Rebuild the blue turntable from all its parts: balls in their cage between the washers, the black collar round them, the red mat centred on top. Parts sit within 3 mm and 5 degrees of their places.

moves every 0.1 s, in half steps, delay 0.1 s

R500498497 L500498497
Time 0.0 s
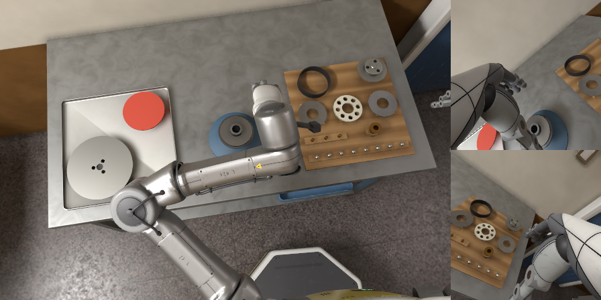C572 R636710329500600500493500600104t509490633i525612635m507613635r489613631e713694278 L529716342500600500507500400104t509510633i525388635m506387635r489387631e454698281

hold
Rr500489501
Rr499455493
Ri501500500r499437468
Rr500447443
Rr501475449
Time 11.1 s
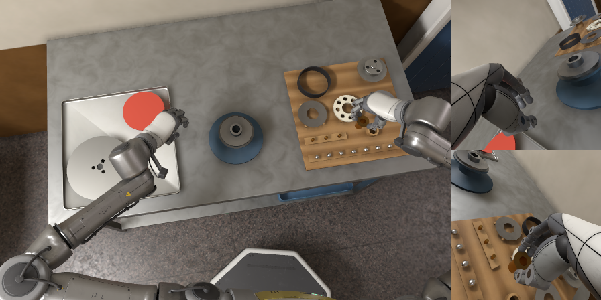C572 R598755352499600501432498573030t514525634i526570635m507571635r489545561e679719276 L465757348518594529450534420022t515468634i525431636m506431636r489430631e394703241

R383484494t501511498e437496570
R383486494t501511498
R386486494t501511498
R386486494t501511498
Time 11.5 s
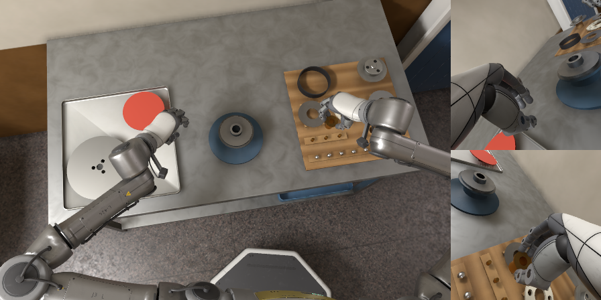C572 R574752351499600501432499573030t514525634i526570636m507571635r489547560e665719290 L465757348518594529450534420022t515468634i525430636m506431636r489430631e394703241

R386486494t501511498
R386486494t501511498
R386486494t501511498
R386486494t501511498
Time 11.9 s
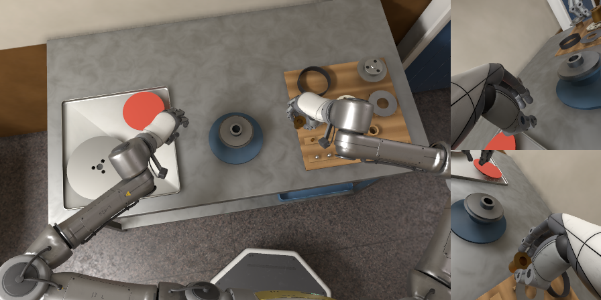C572 R549750351499600501431499573030t514525634i526570636m507571635r489547560e647718302 L465757348518594529450534420022t515468634i525430636m506431636r489430631e394703241

R386486494t501511498
R386486494t501511498e398486536
R387488492t501511498e399484528
R397492493t501511498
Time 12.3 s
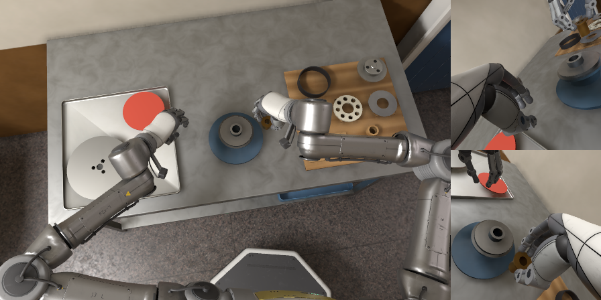C572 R528748350499600501431499573030t514525634i526570636m507571635r489547560e631716308 L465757348518594529450534420022t515468634i525430636m506431636r489430631e394703241

R412500495t501510498
R443510498
R470518498
R493514499
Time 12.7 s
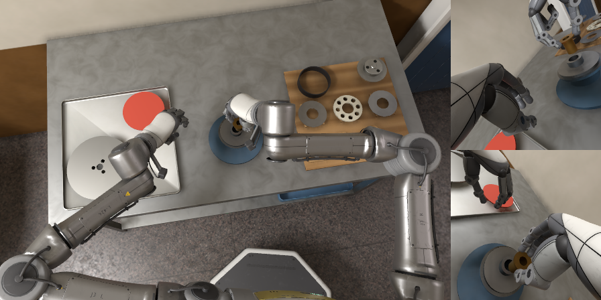C572 R509749349499600501431499573030t514525634i526570636m507571635r489547560e613715312 L465757348518594529450534420022t515468634i525430636m506431636r489430631e394703241

R501504498
hold
hold
hold
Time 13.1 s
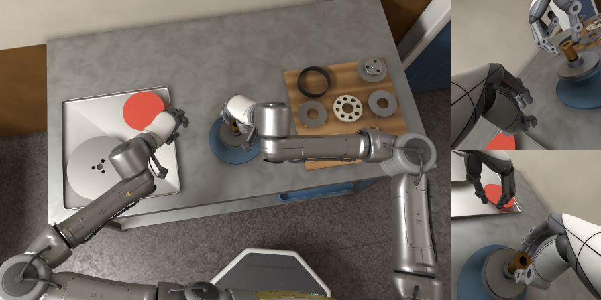C572 R508750349499600502431498573030t514525634i526570636m507571635r489547560e613716312 L465757348518594529450534420022t515468634i525430636m506431636r489430631e394703241

hold
R504498498
L503496497
hold
R503496497
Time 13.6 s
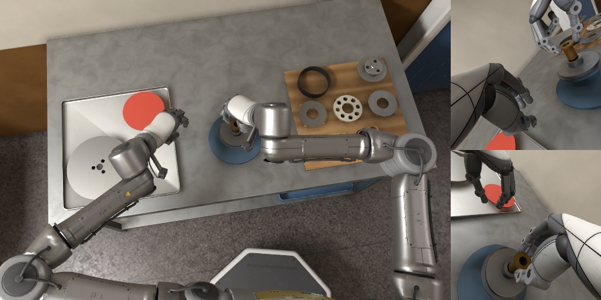C572 R508750349499600502431498573030t514525634i526570636m507571635r489547560e613716312 L465757348518594529450534420022t515468634i525430636m506431636r489430631e394703241

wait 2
R501500498499500502500
R501502498497500503500
R501502498
R504502498
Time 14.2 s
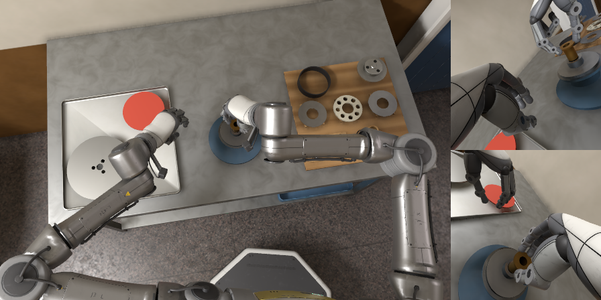C572 R508751349498600500431498573030t514525634i526570636m507571635r489547560e613717312 L465757348518594529450534420022t515468634i525430636m506431636r489430631e394703241

R503504497
R501504498
R501502498
hold
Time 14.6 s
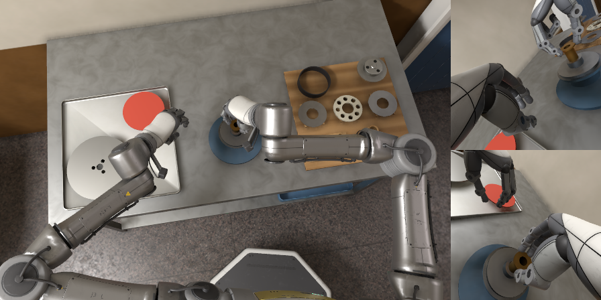C572 R508752349497600500431498573030t514525634i526570636m507571635r489547560e613718312 L465757348518594529450534420022t515468634i525430636m506431636r489430631e394703241

hold
hold
R503506497
R503516497
R500524497 L503498497
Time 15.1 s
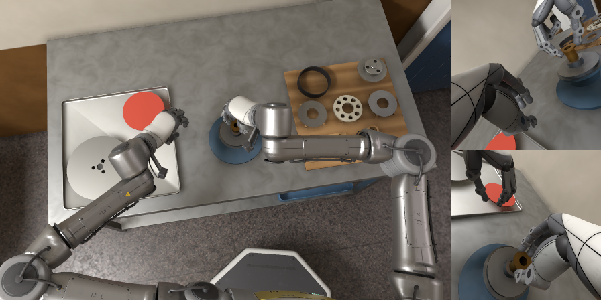C572 R508754349497600500431498573030t514525634i526570636m507571635r489547560e614719312 L465757347518594529450534420022t515468634i525430636m506431636r489430631e394703241

R500524497
R503522497
R503516497
R501510498499500502500
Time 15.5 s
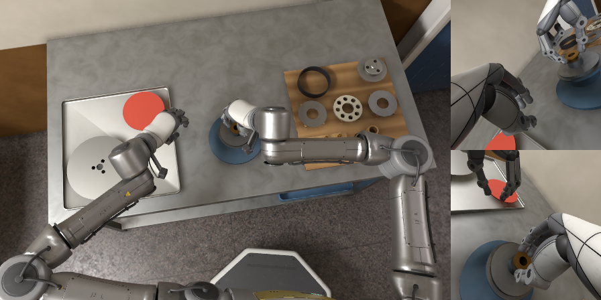C572 R508759349498600500431498573030t514525634i526570636m507571635r489547560e614722312 L466757347518594529450534420022t515468634i525430636m506431636r489430631e394703241

R501506498
R503502497499500507500
R505500497501500511500
R503498497506500500500
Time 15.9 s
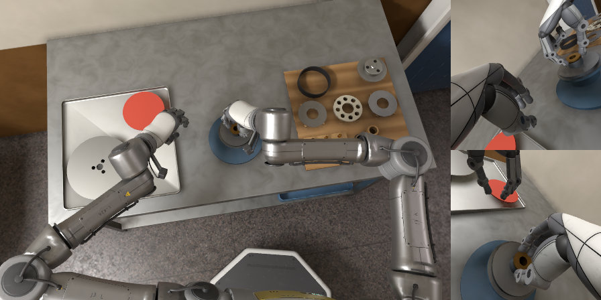C572 R508760349493600500432495573030t514525634i526570636m507571635r489547560e616725311 L465757347518594529450534420022t515468634i525430636m506431636r489430631e394703241

R500498497510500485500
R497500497497500485500
R500500500484500494500
R504500501490500502500e497494500
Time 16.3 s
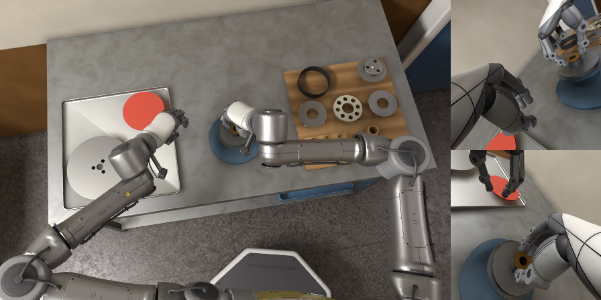C572 R508760349501600498431502573029t514525634i526570636m507571635r489547560e612722312 L465757347518594529450534420022t515468634i525430636m506431636r489430631e394703241

R505500497503500505500
R504498495506500505500
hold
hold
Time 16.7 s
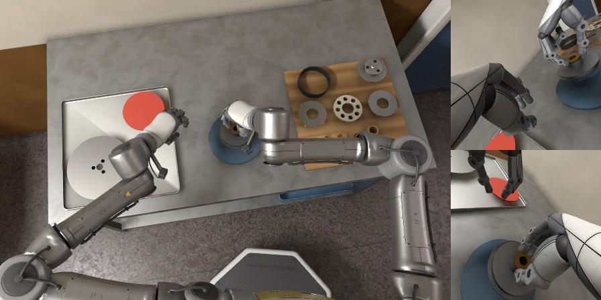C572 R508760349498600499431499573029t514526634i526570636m507572635r489547560e614722312 L466757347518594529450534420022t515468634i525430636m506431636r489430631e394703241

R503500497t501508499i499495499m500497499
R503502497t500503500i500498500m500499500
Rt500499500i500501500m500501500
hold
Rt500499500i500501500m500501500
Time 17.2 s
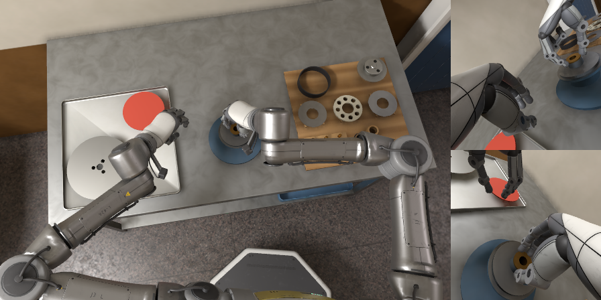C572 R508760349497600499431499573031t514525634i527571636m507573635r489547560e614722312 L466757347518594529450534420022t515468634i525430636m506431636r489430631e394703241

Rt500499500i500501500m500501500
Rt500497500i500503500m500503500
R501496498t499493500i499509500m500509500r500499503
R504484498t499491500i500515499m500511500r500499506
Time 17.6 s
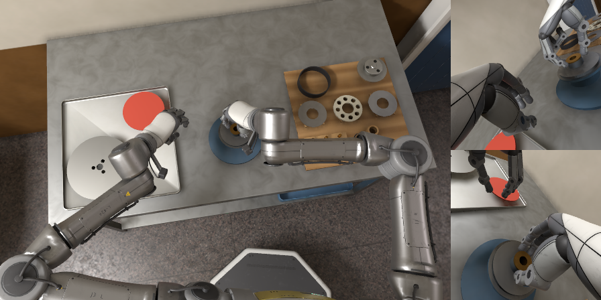C572 R508760349498600499431499573039t514521634i526575636m507577635r489547561e614722312 L466757347518594529450534420022t515468634i525430636m506431636r489430631e394703241

R508470499502498501500t498490500i499514499m500511500
R536470507502492501500t498490500i500511500m500510500r500499506
R566478515500486500500t498489500i499509500m500510500r500498504
R595494524500480500500t498489500i500509500m500511500r500498504
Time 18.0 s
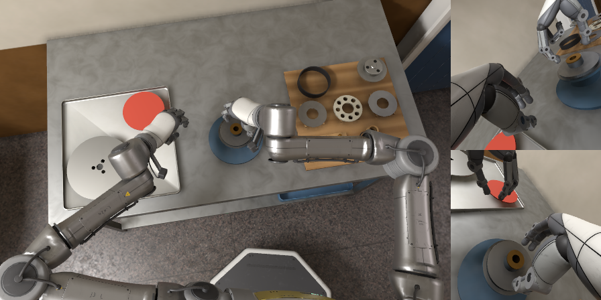C572 R515755351497600500427498569067t512508634i526592636m507591635r489545569e620720311 L465757347518594529450534420022t515468634i525430636m506431636r489430631e394703241

R608504528501474498500t498489500i500510500m500511500
R613512529501470498500t498489500i500511500m500511500
R611512528500466500500t498490499i500511500m500511500r500500501
R611514528500466500500t499493499i500510500m500511500
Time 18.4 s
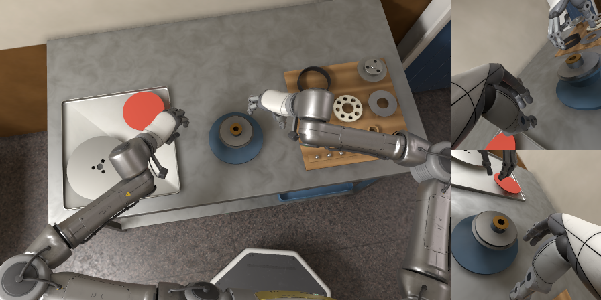C572 R537757357498600500415498552096t509494634i526606636m507605636r489543571e639722306 L466757347518594529450534420022t515468634i525430636m506431636r489430631e394703241

R613514529498468499500
R611518530500468497500i500503500
R607522529501470498500t500499500e538510480
R598534524500474500500e530516484
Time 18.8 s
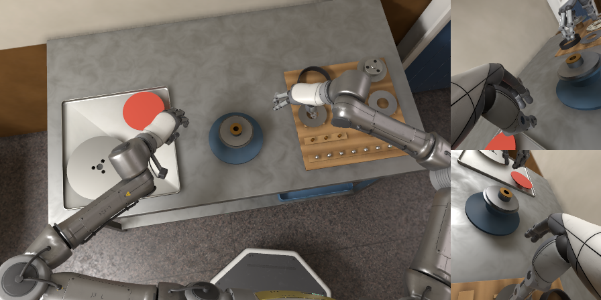C572 R557761363498600500406498533104t509490633i526613635m507612636r489544571e648724301 L466757347518594529450534420022t515468634i525430636m506431636r489430631e394702241

R584542520498480499500
R555548513500486497500
R529542506
R510526501
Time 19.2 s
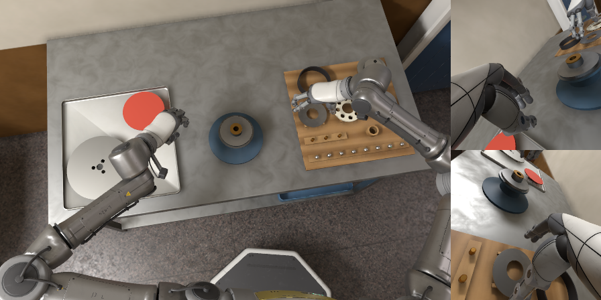C572 R572771367499600500402499520104t509490633i526610636m507612636r489544571e654730298 L466757348518594529450534420022t515468634i525430636m506431636r489430631e394703241

R504508498500500500500
hold
hold
R500508497
R500518497
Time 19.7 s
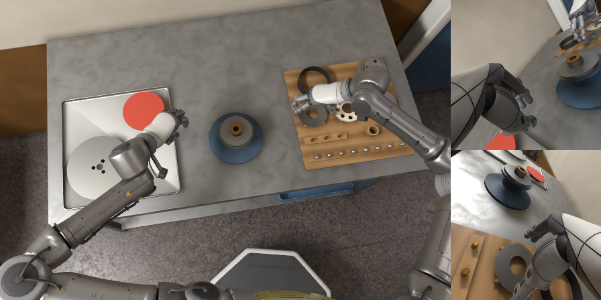C572 R573772367499600500402499520104t509490633i526610636m507612636r489544571e654731298 L466757347518594529450534420022t515468634i525430636m506431636r489430631e394703241

R501526498
R501524498
R501520498
R501514498
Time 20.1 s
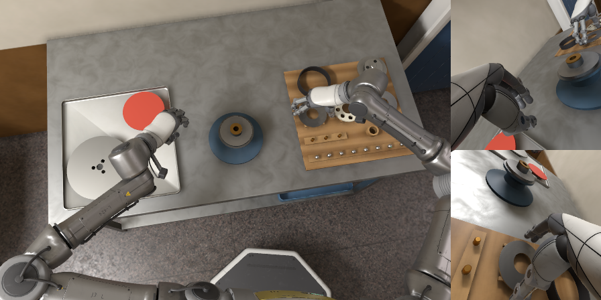C572 R572778367499600500402499520104t509490633i526610636m507612636r489544571e654734297 L466757347518594529450534420022t515468634i525430636m506431636r489430631e394703241

R501508498
hold
hold
hold
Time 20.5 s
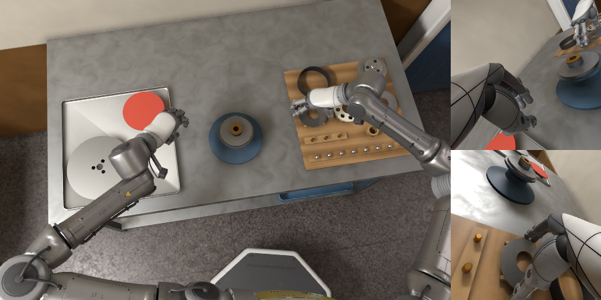C572 R572779367499600500402499520104t509490633i526610636m507612636r489544571e654735297 L466757347518594529450534420022t515468634i525430636m506431636r489430631e394703241

R503498497t500503501i500499500m500497500
Rt501505501i500497500m500495500
Ri500498500
Rt501503500i500502499m500495500
Rt501503500i500508498m500495500
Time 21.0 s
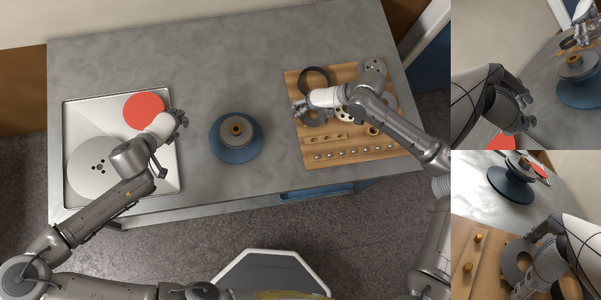C572 R572779367499600500402499520094t510495634i525604637m507607636r489544571e654735297 L466757347518594529450534420022t515468634i525430636m506431636r489430631e394703241

Rt501503500
Rt501504500m500495500
Rt501503500m500495500
Rt501503500
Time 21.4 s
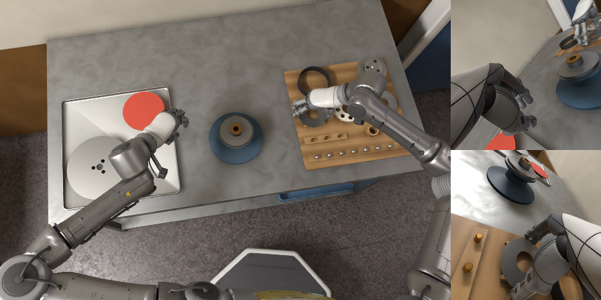C572 R573779367499600500402499520092t510499634i525611635m507602635r489544571e654735297 L466757347518594529450534420022t515468634i525430636m506431636r489430631e394703241

Rt499500500m500499500
Rt500510501i500496501m500495500r500500499
Rt501520501i500491503m500490500r500500497
Rt501528500i500488503m500486499
Rt500525500r500500497
R500492497t500525499m500484498r500500497
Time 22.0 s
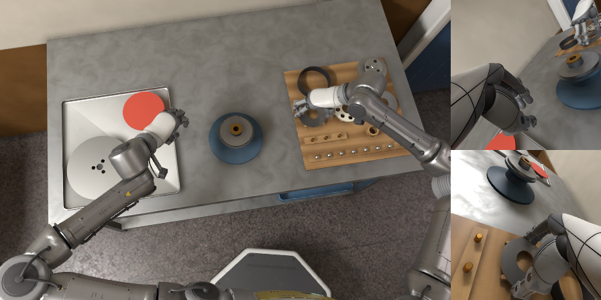C572 R573779367499600500402499520084t511503635i525604637m507602635r489544569e654735297 L466757347518594529450534420022t515468634i525430636m506431636r489430631e394703241

R500476497t500524499r500500497
R497450497500504500500t500524499r500500497
R490428494500510500500t500524499r500501497e499460504
R469418487500516500500t500524499i499494501r500501497e493452508
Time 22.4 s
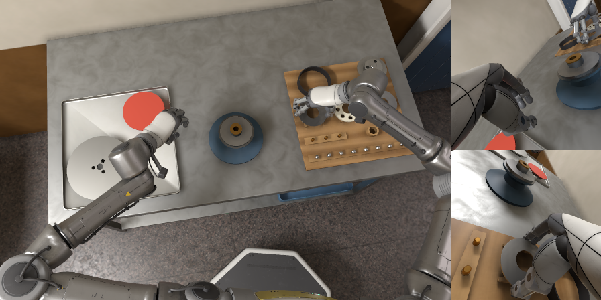C572 R572773367499600500403499522083t511503635i526604637m507602635r489544565e654730298 L466757348518594529450534420022t515468634i525430636m506431636r489430631e394702241

R443420480500520500500t500524499r500501497e485452511
R422436474500524500500t500524499
R406456471500526500500t500524499r500501498
R398472467502528501500t500524499
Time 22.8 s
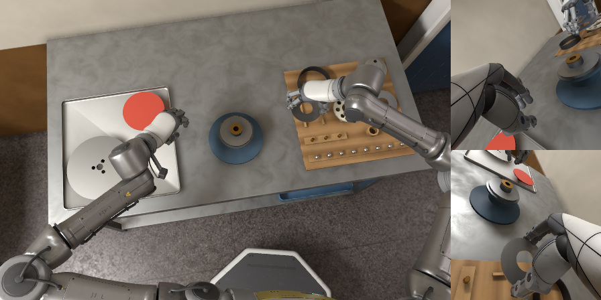C572 R559758363500600500407500537083t511503634i525604637m507602635r489545562e649721301 L465757347518594529450534420022t515468634i525430636m506431636r489430631e394703241

R397484466502530501500t500524499r500502499
R395490465502530501500t500524499
R394492464502530501500t500524499
R395492465502528501500t500524499
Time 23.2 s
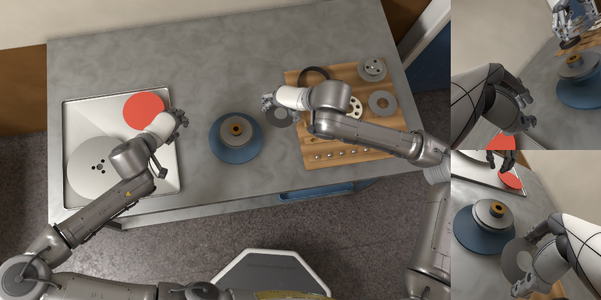C572 R540756358500600500416499554083t511503634i525604637m507602635r489547560e640719305 L466757347518594529450534420022t515468634i525430636m506431636r489430631e394703241

R395492465502526501500t499524499i500494501
R401494467502522501500t499524499
R413500472502518501500t499524499m499484499
R436510479500512500500t499524499e438500510
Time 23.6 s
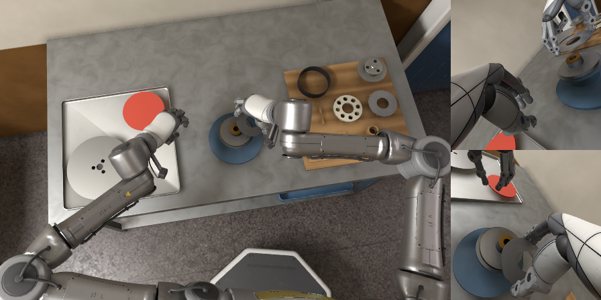C572 R515755350499600501429499570083t511503635i525604637m507602635r489547560e618718311 L465757347518594529450534420022t515468634i525430636m506431636r489430631e394703241

R462518486t499524499
R485516493t499524499m500484499
R498510496t499524499
Rt499524499
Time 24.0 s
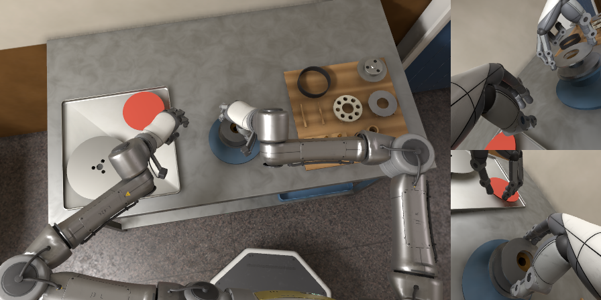C572 R508758348500600500431500573083t511504635i525604637m507602635r489547560e613719312 L466757347518594529450534420022t515468634i525430636m506431636r489430631e394703241

R503496497502500501500t499524499
Rt499524499
R501496498t499524499
R501498498t499524499
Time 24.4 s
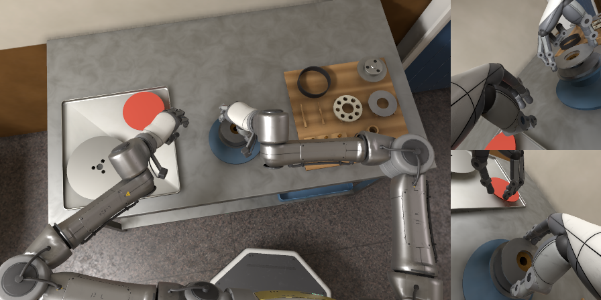C572 R508758348499600501431499573083t511504635i525604637m507602635r489547560e614720312 L466757347518594529450534420022t515468634i525430636m506431636r489430631e394703241

R500500497t499524499
R501502496t499524499
Rt499524499
R501502498t498524499
R501506498t498524499
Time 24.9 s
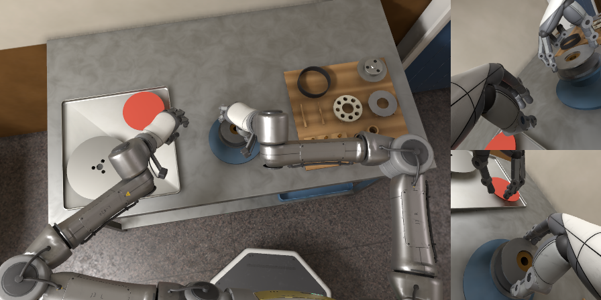C572 R508759348499600501431499573083t511504635i525604637m507602635r489547560e613720312 L466757347518594529450534420022t515468634i525430636m506431636r489430631e394703241

R501510498t498524499
R503510497t498524499
R503510497t498524499
R503508497t498524499
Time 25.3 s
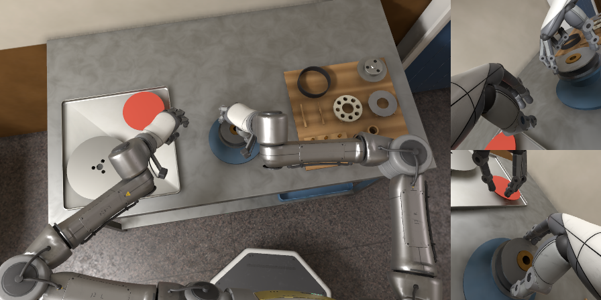C572 R508762348499600501431499573083t511504635i525604637m507602635r489547560e614722312 L466757347518594529450534420022t515468634i525430636m506431636r489430631e394703241

R501504498t498524499
Rt498524499
Rt498524499
Rt498524499
Rt498524499
Rt499512500i500497501m500492500
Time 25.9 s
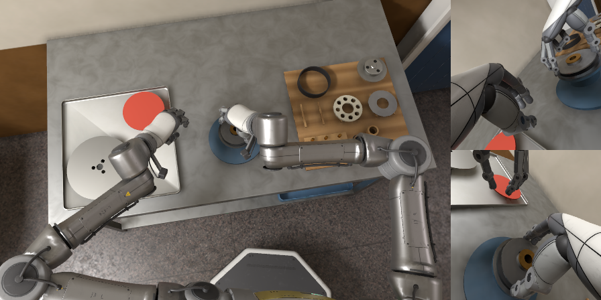C572 R508763348499600501431498573083t511503635i525604637m507602635r489547560e614723312 L466757347518594529450534420022t515468634i525430636m506431636r489430631e394703241

Rt500501500i500501500m500500501
Rt500499500m500501500
R501500498
Rt500500501i500501500m500501500
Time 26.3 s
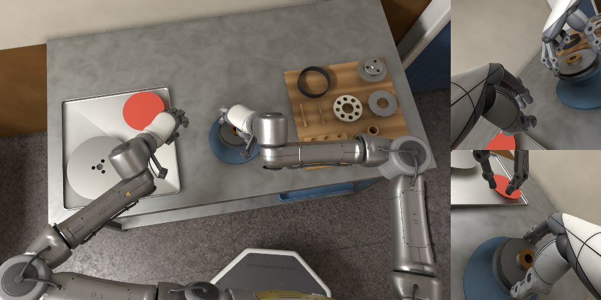C572 R508763348499600501431499573086t511502634i526605637m507603635r489547560e614723312 L466757347518594529450534420022t515468634i525430636m506431636r489430631e394703241

Rt500499500
Rt499495500m500505500
Rt498489499i500504499m500509500r500498505
Rt498487497i500506498
R503498497t499493498i500506498r500499506
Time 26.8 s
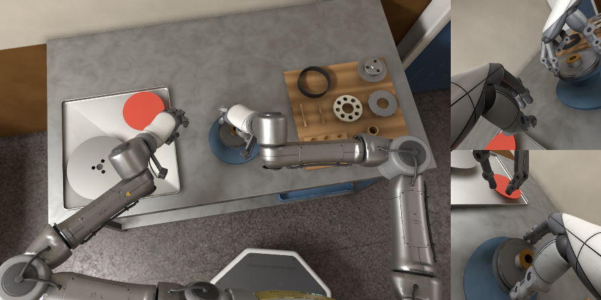C572 R508763348499600501431499573099t509493634i526607637m507610636r489546563e613723312 L466757347518594529450534420022t515468634i525430636m506431636r489430631e394703241

Rt500498500r500499506
Ri500505499r500499505
R501490498r500499504
R501476498r500499502
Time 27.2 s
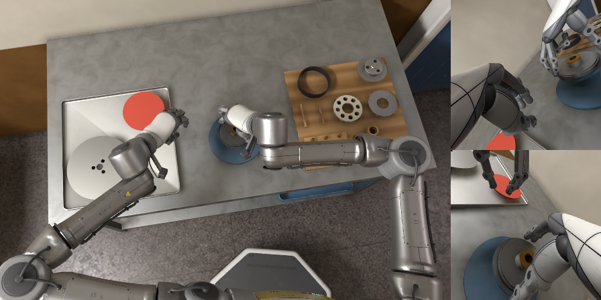C572 R508763348499600501431499573104t509489633i525610636m507613636r489544570e614722312 L466757347518594529450534420022t515468634i525430636m506431636r489430631e394703241

R513464501500498500500
R534458506500494500500
R563464513500490500500
R591482521500484500500
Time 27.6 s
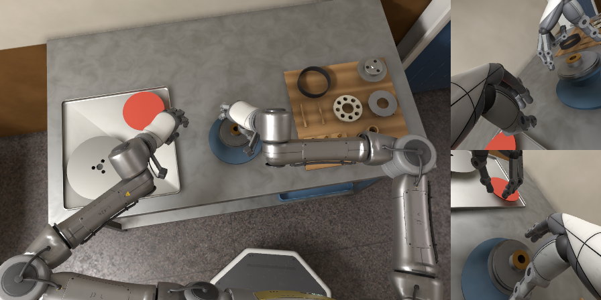C572 R511757349499600501430499571104t509490633i525612635m507613636r489543571e616719311 L465757347518594529450534420022t515468634i525430636m506431636r489430631e394703241

R607498524499480502500e593502478
R611508525499478502500
R611508525500478500500
R611508525498476499500
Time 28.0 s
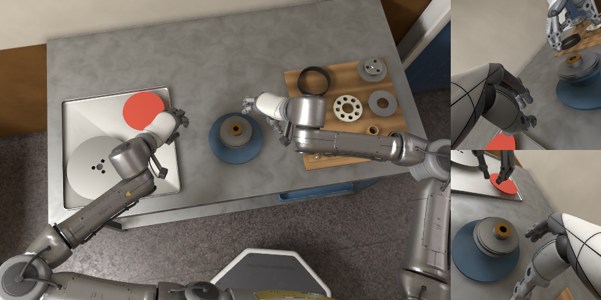C572 R534756354498600501420498560104t509490633i525612635m507613636r489543571e639720305 L466757347518594529450534420022t515468634i525430636m506431636r489430631e394703241

R611508525498474499500
R610506526500474500500
R610508526500474500500
R611508525498474499500
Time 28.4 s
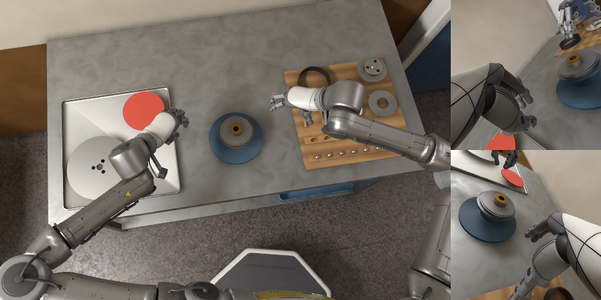C572 R556758360498600501410498544104t509490633i525612635m507613636r489543571e653722299 L466757347518594529450534420022t515468634i525430636m506431636r489430631e394703241

R610508526498474499500
R610508526498476499500
R608510525500476500500e523502486
R609516523500478497500e515502489
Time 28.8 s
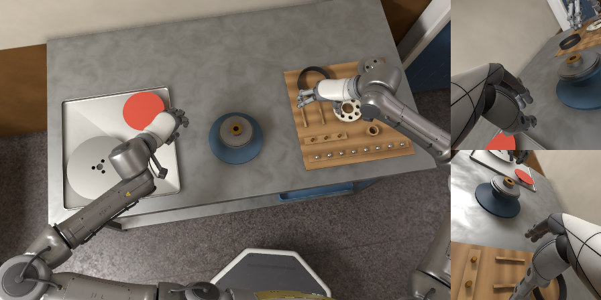C572 R576760365498600500404498529104t509490633i525612635m507613636r489543571e659723295 L466757347518594529450534420022t515468634i525430636m506431636r489430631e394703241

R602522523500480497500
R591534521498484499500
R569544515500488500500
R539544507
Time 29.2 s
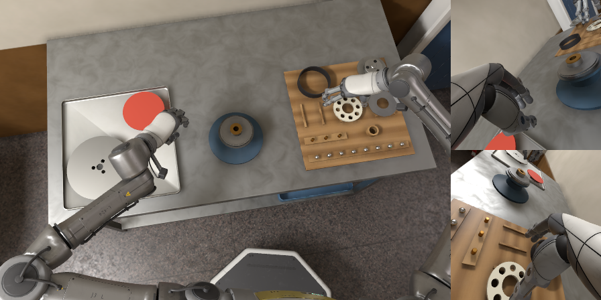C572 R599766371498600500401498514104t509490633i525612635m507613636r489543571e662727292 L466757347518594529450534420022t515468634i525430636m506431636r489430631e394703241

R517534502500498497500
R504516498
hold
hold
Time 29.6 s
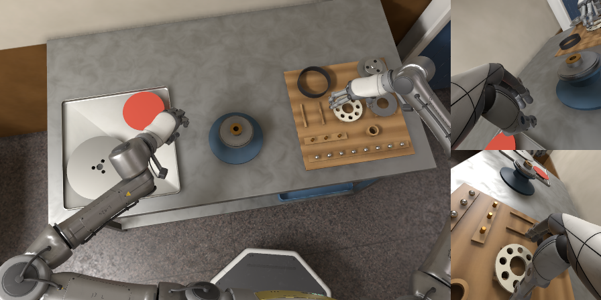C572 R602772371499600500401499512104t509490633i525612635m507613636r489543571e662729292 L466757347518594529450534420022t515468634i525430636m506431636r489430631e394702241

R501498498
R501504498
R501514498
R501522498
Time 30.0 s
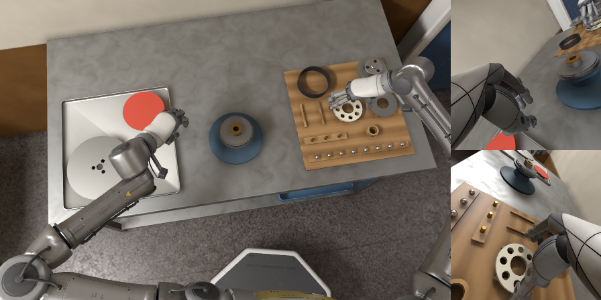C572 R602773372499600500401499512104t509490633i525612635m507613636r489543571e662730292 L466757347518594529450534420022t515468634i525430636m506431636r489430631e394702241

R501524498
R501522498
R500516497
R500510497
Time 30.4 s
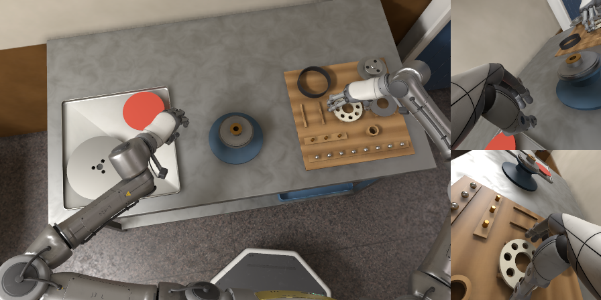C572 R602778372499600500401499512104t509490633i525612635m507613636r489543571e662733292 L466757347518594529450534420022t515468634i525430636m506431636r489430631e394702241

hold
R501500498
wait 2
Rt500503501i500495501m500497500
Rt501505501i500493501m500495500
hold
